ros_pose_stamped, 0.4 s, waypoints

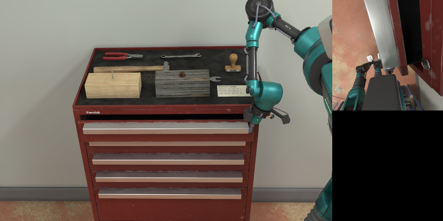R 257 -219 909, 30 -13 -95, 0 -99 13, 40. Camera 451 1037 1887, 6 -81 -58, -100 -5 -4
pose: {position: {x: 0.2571, y: -0.2186, z: 0.9092}, orientation: {x: 0.987, y: 0.009, z: 0.150, w: 0.066}}
gripper: {position: 0.0400}

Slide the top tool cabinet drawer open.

pose: {position: {x: 0.2572, y: -0.1342, z: 0.9092}, orientation: {x: 0.991, y: -0.001, z: 0.135, w: -0.018}}
